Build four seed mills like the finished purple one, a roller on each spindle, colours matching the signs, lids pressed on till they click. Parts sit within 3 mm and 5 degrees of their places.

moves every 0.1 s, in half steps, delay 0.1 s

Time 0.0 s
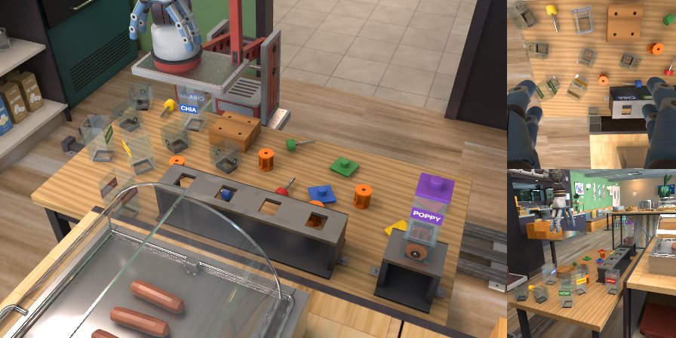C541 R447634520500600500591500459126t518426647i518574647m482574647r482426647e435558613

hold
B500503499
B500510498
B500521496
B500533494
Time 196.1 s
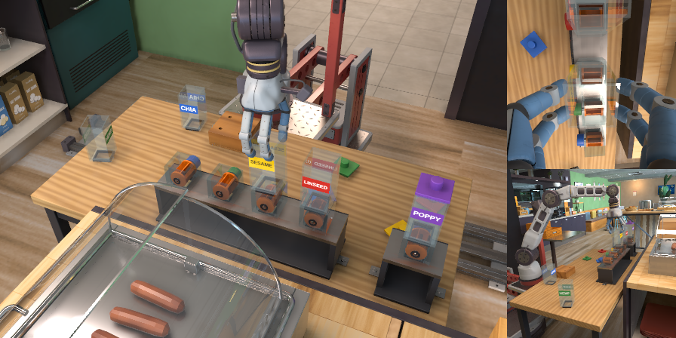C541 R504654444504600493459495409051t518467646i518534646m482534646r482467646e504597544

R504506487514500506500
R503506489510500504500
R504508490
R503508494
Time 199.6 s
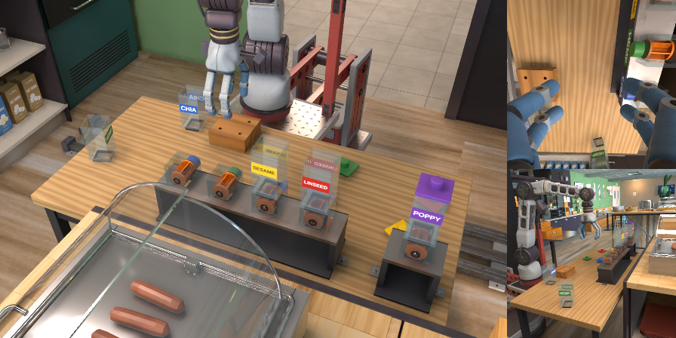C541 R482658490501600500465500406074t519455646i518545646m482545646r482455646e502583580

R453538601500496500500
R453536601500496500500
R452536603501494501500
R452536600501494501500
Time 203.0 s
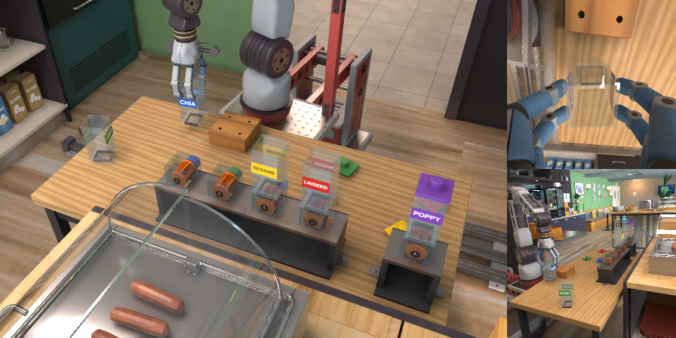C541 R454685547500600500471500404051t519467646i518534646m482534646r482467646e515582608

R511442414497504497500
R514438405496504499500
R514438405494506497500
R514436405494506497500
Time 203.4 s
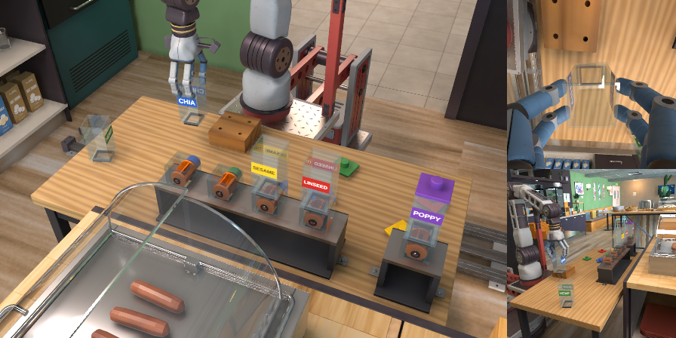C541 R456674531501600498469499405051t519467646i518534646m482534646r482467646e510581604

R514436405494506497500
R516436404494506497500
R513438404494504497500
R511440403493504498500
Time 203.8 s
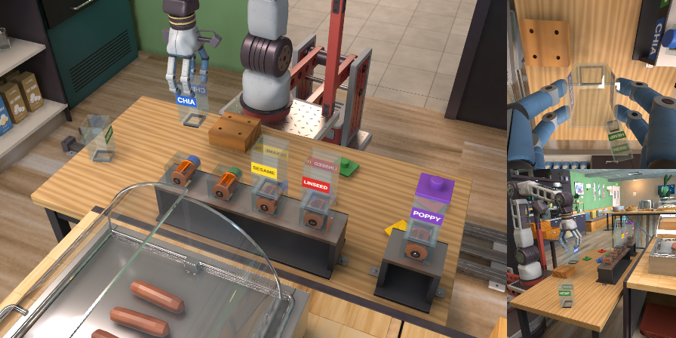C541 R459661511503600495465496406051t519467646i518534646m482534646r482467646e504581596

R508442403493506498500
R504452398494506497500
R496462392494506497500
R487476389
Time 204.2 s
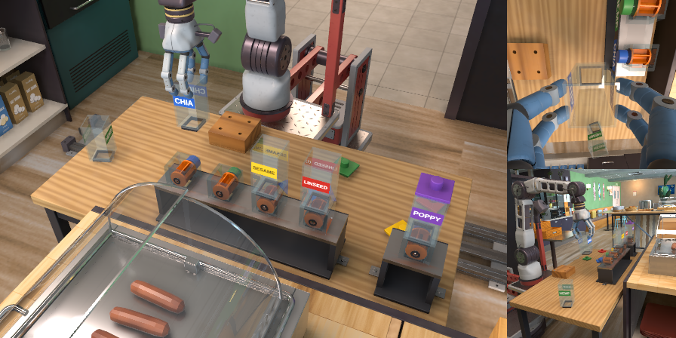C541 R461650491504600491462494408051t519467646i518534646m482534646r482467646e499583583

R482486392496504499500
R480498405
R483502425
R489512455
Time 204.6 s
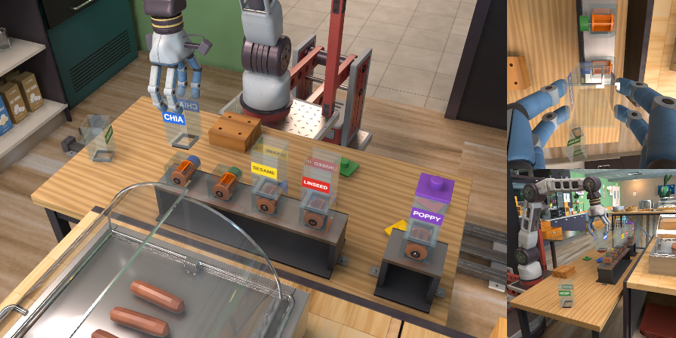C541 R458646470505599489459492409051t519467646i518534646m482534646r482467646e492588564

R496520482
R500514497
R500506500
hold
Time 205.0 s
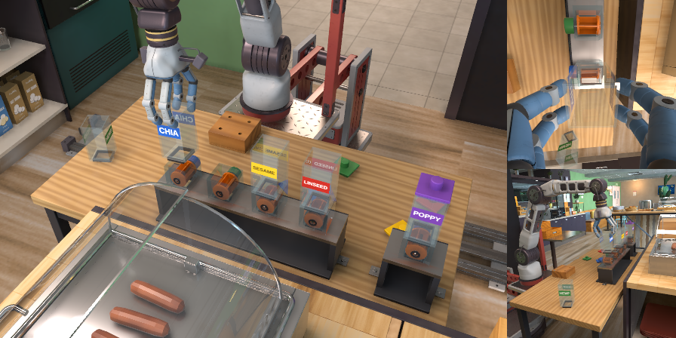C541 R457649464505599489459492409051t519467646i518534646m482534646r482467646e490591559

hold
R501510501499500499500
R501522501
R501522501499500499500
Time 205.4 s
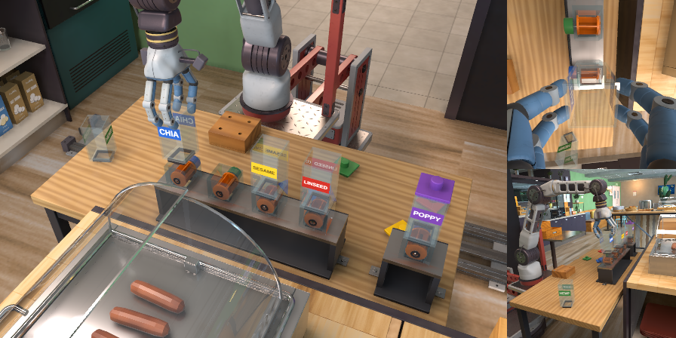C541 R457651464505599488459492409051t519467646i518534646m482534646r482467646e490591559

R500516503
R497508506
R497504508
R498500507503500500500
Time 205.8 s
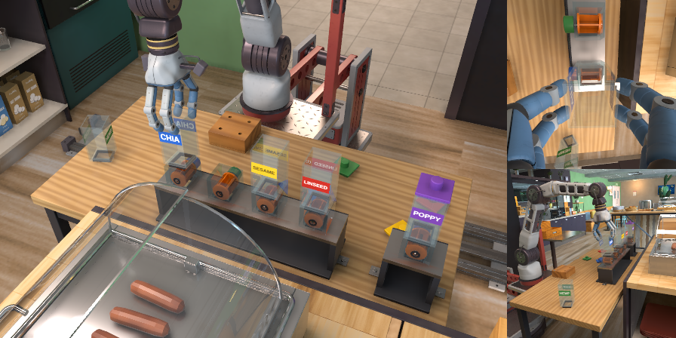C541 R457654465506599488459491409051t519467646i518534646m482534646r482467646e490590560

R500500503506500503500
R502502493510500504500
R504504487514500506500
R504506485515500504500
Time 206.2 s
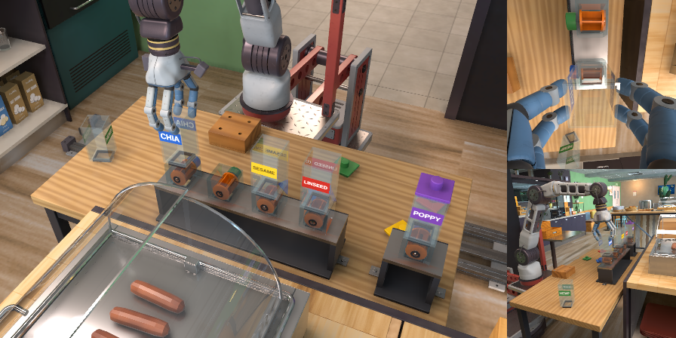C541 R457654465504600493459495409051t519467646i518534646m482534646r482467646e490591559

R504506487513500504500
R504508490
R504508493
R501504496
